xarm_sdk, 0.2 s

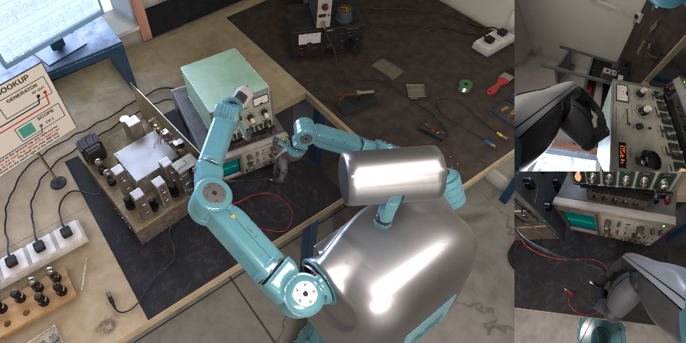R 477 -10 152, -39 64 -66, 71 -25 -66, 0, tips 17 39 105, 19 56 107, 6 45 63. L 681 -14 369, 60 -10 -79, -30 89 -34, 0, tips 17 -39 106, 19 -51 108, 6 -43 69. Base. Camera -236 508 1389, 51 -32 -80, -58 -81 -5
right.set_servo_cartesian([477.3, -10.0, 151.9, -135.2, -20.9, 51.5])
right.set_gripper_position(0)
right.move_thumb(17.1, 39.1, 105.1)
right.move_index(18.7, 55.6, 107.5)
right.move_middle(6.3, 45.3, 62.6)
left.set_servo_cartesian([681.1, -13.8, 369.0, -156.7, 30.2, -149.3])
left.set_gripper_position(0)
left.move_thumb(17.3, -38.9, 106.0)
left.move_index(19.2, -50.6, 108.0)
left.move_middle(6.4, -43.5, 68.7)
base.move(0.0, 0.0, 0.0)

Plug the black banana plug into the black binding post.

right.set_servo_cartesian([492.6, -23.9, 160.7, -127.5, -18.6, 39.4])
right.set_gripper_position(4)
right.move_thumb(20.6, 55.7, 94.8)
right.move_index(22.6, 39.0, 96.2)
right.move_middle(6.3, 45.1, 63.3)
left.set_servo_cartesian([703.3, -18.7, 368.9, -156.4, 30.8, -149.2])
left.move_thumb(17.6, -41.1, 105.1)
left.move_index(19.0, -48.8, 107.1)
left.move_middle(6.3, -43.4, 69.1)
base.move(-0.1, 0.2, 0.0)
